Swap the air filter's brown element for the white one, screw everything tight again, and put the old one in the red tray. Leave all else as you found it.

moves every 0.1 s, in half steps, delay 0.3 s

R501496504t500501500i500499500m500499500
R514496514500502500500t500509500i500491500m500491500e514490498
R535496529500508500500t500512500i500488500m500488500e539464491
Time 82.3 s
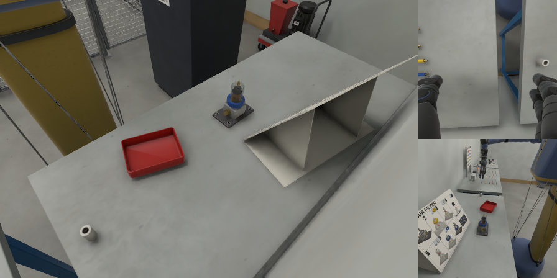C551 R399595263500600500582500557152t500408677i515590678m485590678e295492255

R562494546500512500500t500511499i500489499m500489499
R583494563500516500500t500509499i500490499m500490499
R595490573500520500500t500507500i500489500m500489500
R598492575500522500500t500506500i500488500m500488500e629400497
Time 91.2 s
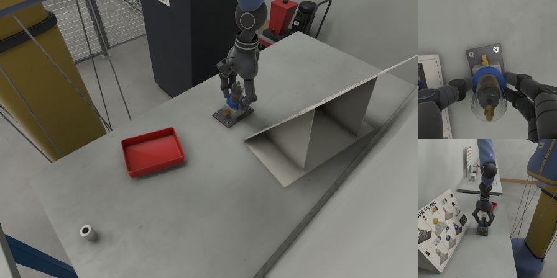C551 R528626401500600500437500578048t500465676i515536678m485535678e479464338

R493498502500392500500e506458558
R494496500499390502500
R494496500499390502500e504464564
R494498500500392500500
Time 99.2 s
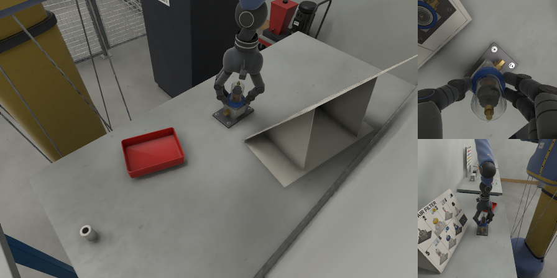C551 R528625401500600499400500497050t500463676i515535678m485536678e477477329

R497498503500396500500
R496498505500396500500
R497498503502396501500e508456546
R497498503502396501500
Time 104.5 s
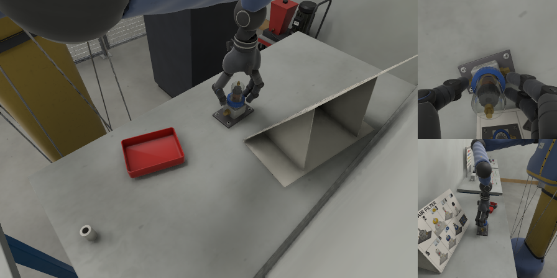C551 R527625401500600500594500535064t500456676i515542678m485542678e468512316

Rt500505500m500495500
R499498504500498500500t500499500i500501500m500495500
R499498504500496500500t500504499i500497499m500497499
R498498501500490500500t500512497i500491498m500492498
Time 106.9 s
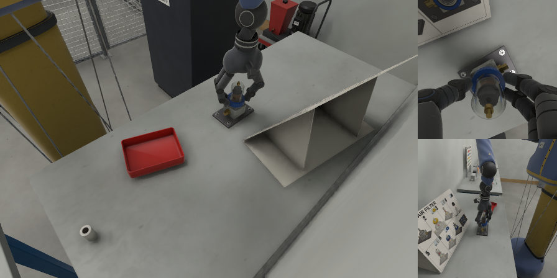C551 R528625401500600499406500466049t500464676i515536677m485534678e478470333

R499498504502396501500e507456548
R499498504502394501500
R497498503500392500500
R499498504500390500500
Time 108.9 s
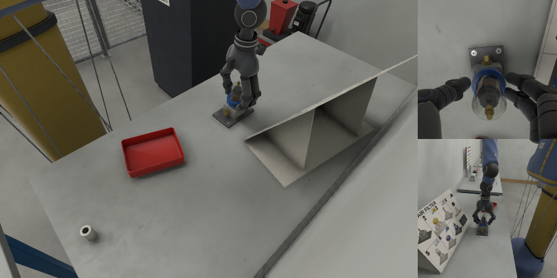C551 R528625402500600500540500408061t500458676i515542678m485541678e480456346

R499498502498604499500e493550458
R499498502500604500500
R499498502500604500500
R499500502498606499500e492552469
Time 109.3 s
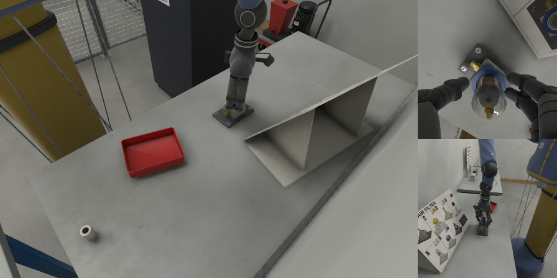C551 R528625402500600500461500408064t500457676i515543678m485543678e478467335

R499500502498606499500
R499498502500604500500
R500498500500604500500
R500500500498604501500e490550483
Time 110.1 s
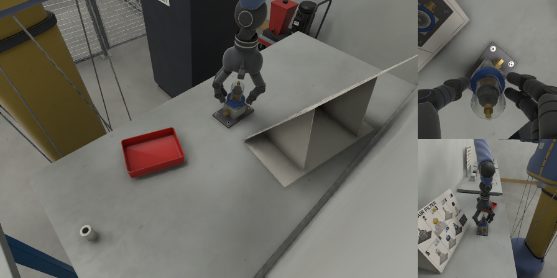C551 R528625401500600500408500539064t500457676i515543678m485543678e474489322

R499498502500600500500e492540491
R497500503500600500500
R498498501500600500500
R498498501499600502500
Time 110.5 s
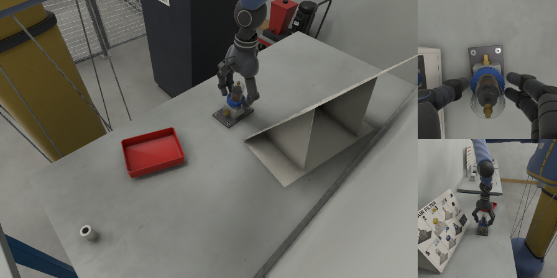C551 R528625401500600500460500592064t500457676i515543678m485543678e471498319

R499498502499598502500
R498500506500598500500e494534500
R496500505498598499500
R497498503498598499500
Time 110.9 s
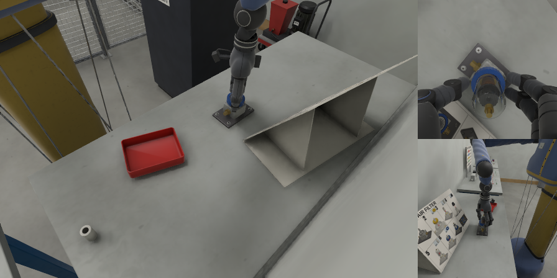C551 R527625401500600500535500594064t500457676i515543678m485543678e469507317

R499498504500584500500
R499498502500546500500
R499498502500514500500
hold
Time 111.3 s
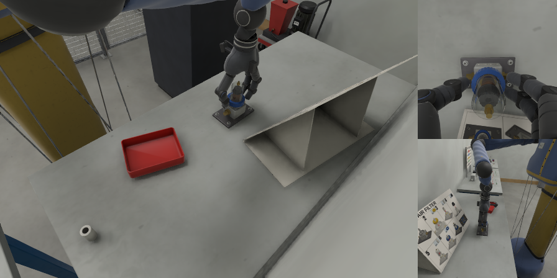C551 R527625401500600500588500547064t500457676i515543678m485543678e467514316

hold
Rt500504500i500496500m500495500e505486504
Re509474505
R499498502498498499500t500504500i500496500m500495500
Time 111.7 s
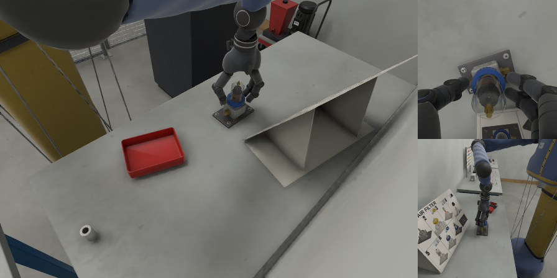C551 R527625401500600500594500535064t500457676i515543678m485543678e467515316

Rt500504500i500496500m500495500e505484504
R499498504500498500500t500504500i500496500m500495500
R499496504t500504500i500496500m500501500e498508499
R497498503500496500500t500499500i500496500m500501500e496518499
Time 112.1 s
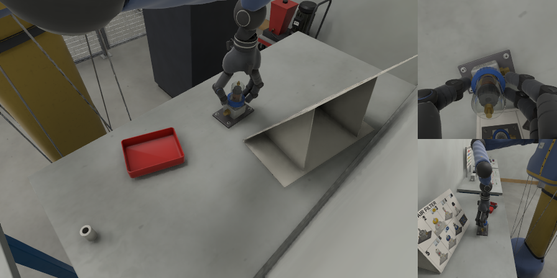C551 R527625401500600499593500536056t500461676i515539678m485538678e468510317

R499498504500490500500t500504499i500498500m500496499
R499498502500456500500t500512497i500492498m500488497
R499498502500420500500t500521495i500486497m500482496
R499498502500404500500t500522494i500484496m500481496e510466507
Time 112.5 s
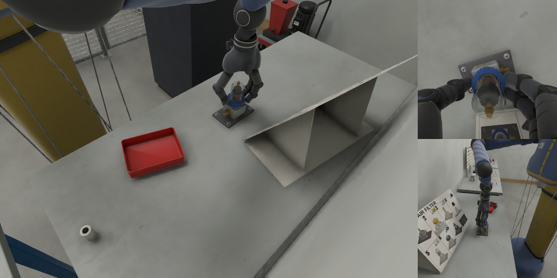C551 R527625401500600500593500538054t500462677i515537678m485538678e468511316

R501496502500400500500
R501496504500398500500i500484497m500481496
R501496504500400500500e510462509
R501498504500400500500
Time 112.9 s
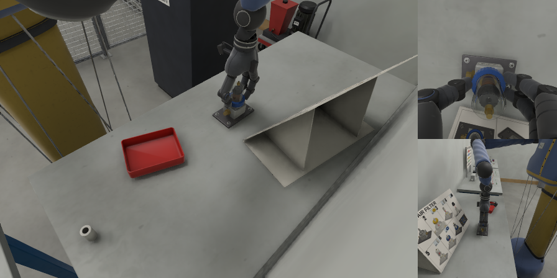C551 R527625401500600500556500583050t500464676i515535677m485536678e470505317

R501498504500398500500e514458517
R501496504500400500500
R499496504500400500500
R499498504500400500500e510458517
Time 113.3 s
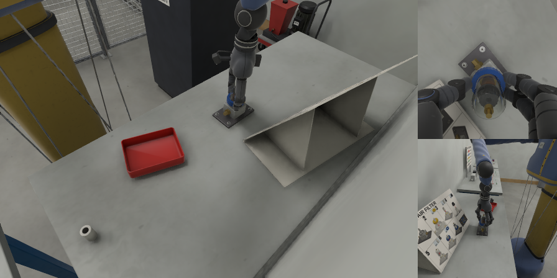C551 R528625401500600500483500599049t500464676i515535678m485536678e472495320

R499498504500400500500
R498498506500400500500
R498498506500398500500e512454524
R498498506500396500500
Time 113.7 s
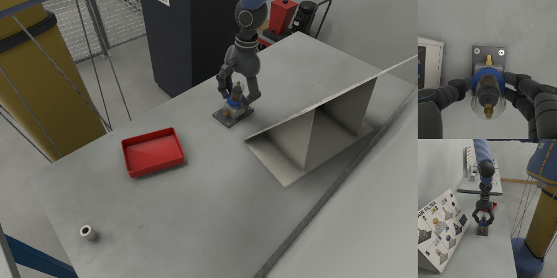C551 R528625401500600499420500560049t500464676i515535678m485536678e475486324

R498498506500394500500
R498498506502396501500e510456532
R496498505502396501500
R496498505500394500500
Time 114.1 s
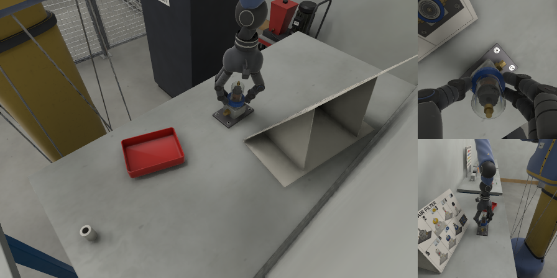C551 R528625401500600499401500487049t500463676i515535678m485536678e477475330

R496498505500396500500e509454542
R496498505500396500500
R497498503502394501500
R497498503502392501500
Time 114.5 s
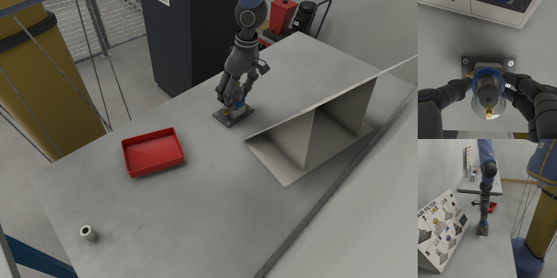C551 R528625401500600499440499420049t500464676i515535678m485536678e479464338

R497498503500390500500e506458558
R498498501500390500500
R498498501502412501500
R499498502502454501500
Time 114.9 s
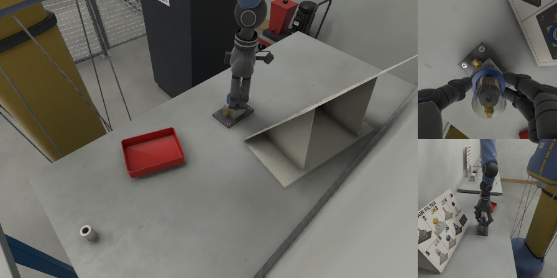C551 R528625402500600499516499401049t500464676i515535678m485536678e480454350

R499498502
R498498501500500500500
hold
Rt500512497i500491498m500490498
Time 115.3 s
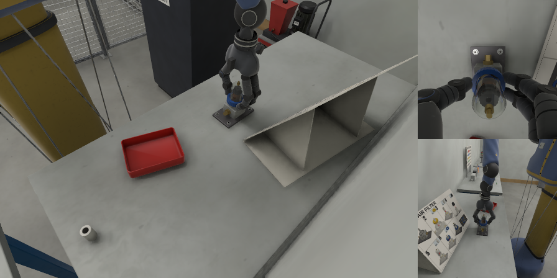C551 R528625402500600500563500422049t500464676i515535678m485536678e480449355

R499498502500500500500t500501500i500499500m500499500e501512490
Rt500499500i500501500m500501500e501518482
Rt500497500i500502500m500502500e500520477
R499498502t500497500i500503500m500503500e500518479
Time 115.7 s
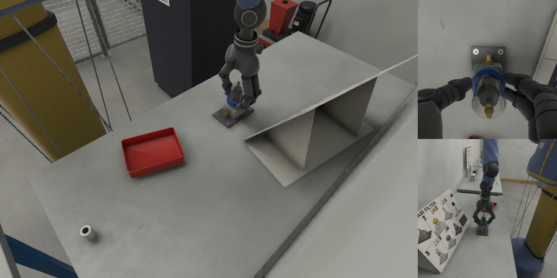C551 R528625402500600500563500422050t500464676i515535678m485536678e480450355

R499498504500498500500t500496500i500505500m500504500e500520479
R499490504e498518472
R498474501500502500500m500502500e494510465
R498462499i500501500e491506460
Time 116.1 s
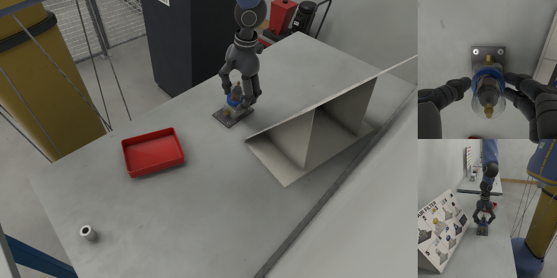C551 R528625402500600500563500422056t500460676i515538678m485539678e480453350

R497458503t500499500e491508460
R499466504e493512467
R499482502
hold
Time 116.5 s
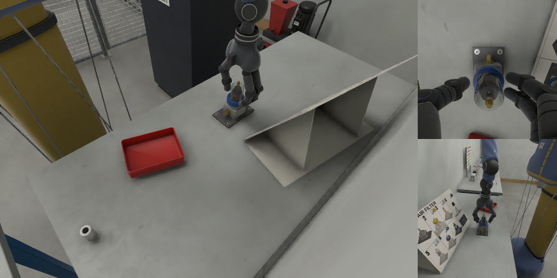C551 R527619402500600500563500422061t500458676i515541678m485542678e478453342

hold
Rt500503500i500497500m500496500
Rt500505500i500495500m500495500
Ri500495500m500495500
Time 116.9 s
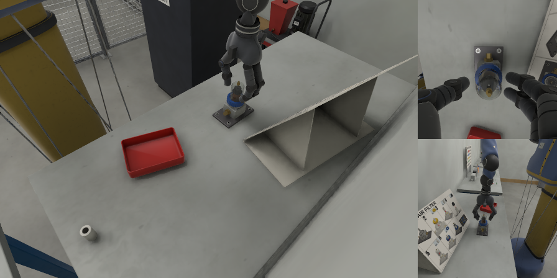C551 R527616402500600500563500422062t500457676i515541678m485542678e477454340

Rt500505500i500495500m500495500
Rt500505500i500495500m500494500
Rt500505500i500495500m500494500
Rt500505500i500495500m500494500
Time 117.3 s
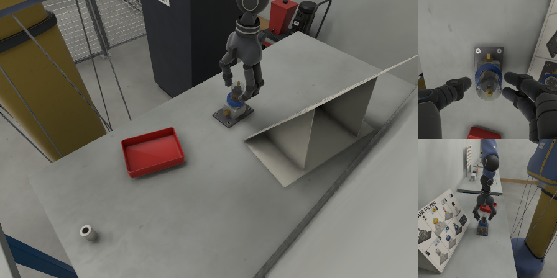C551 R527616402500600500563500422053t500461676i515537678m485537678e478454340

Rt500505500i500495500m500494500
Rt500505500i500495500m500494500
Rt500505500i500495500m500494500
Rt500505500i500495500m500498500
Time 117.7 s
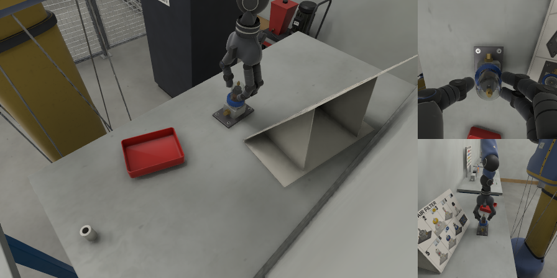C551 R527616402500600500563500422041t500467676i515531678m485530678e478454340

Rt500499500i500495500m500500499
Rt500505498i500497499m500495498
Rt500510497i500493498m500490497
Rt500512496i500493497m500490497
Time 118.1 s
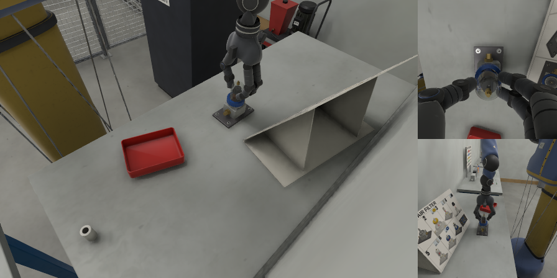C551 R527616402500600500563500422034t500471677i515527678m485527679e478454340

R499492504m500491498e499510489
R499486504t500511497i500492498m500491498e498512485
R498484501e497512482
R498484501e497512482
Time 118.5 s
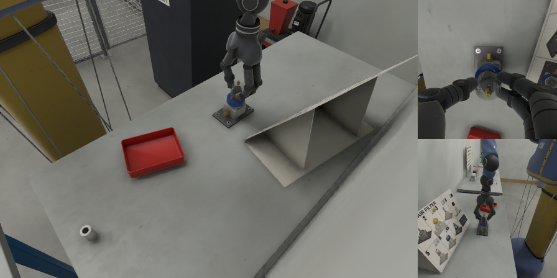C551 R527616402500600500563500422032t500472676i515526678m485526678e477454339

R499486502e498510487
Rt500512496i500491497m500489497
Rt500514496i500490497m500488497
Rt500515495i500488496m500487496
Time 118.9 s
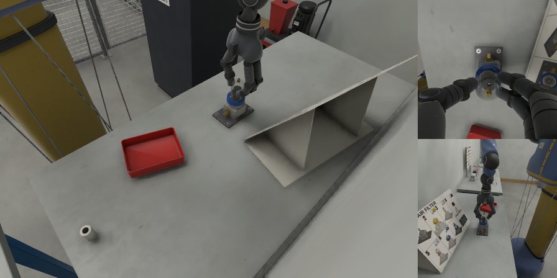C551 R527613402500600500563500422032t500472676i515526678m485526678e477456336

R499496502
R498478501
R498458501
R499444502
R497440503500502500500
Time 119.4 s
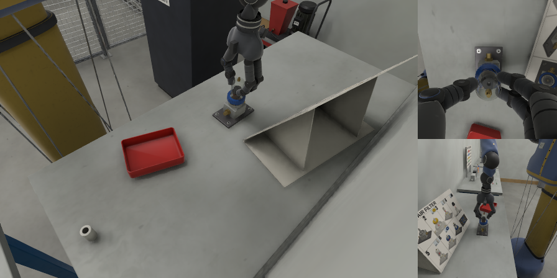C551 R527612402500600500563500422031t500472676i515526678m485526678e476455335

R505440506500518500500
R510446509499540502500
R529462521499566502500
R550480535498586499500
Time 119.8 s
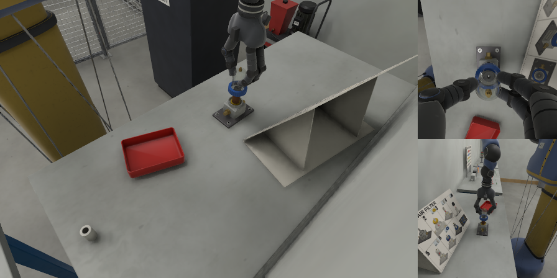C551 R528600402500600500561500421031t500472676i515526678m485526678e473447333

R559502542498596499500
R558518544500598500500
R555532541500598500500
R550540537498600499500
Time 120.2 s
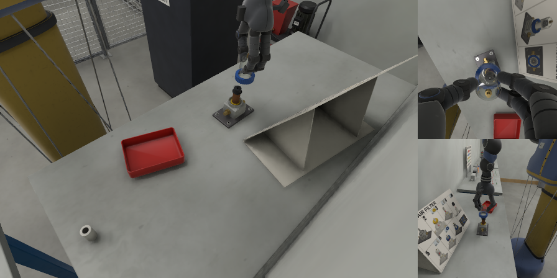C551 R535594407500600500512500401031t500472676i515526678m485526678e476453336

R543550531498600499500
R537554530499598498500
R531562523499598498500e513586533
R525566520499598498500e510590532
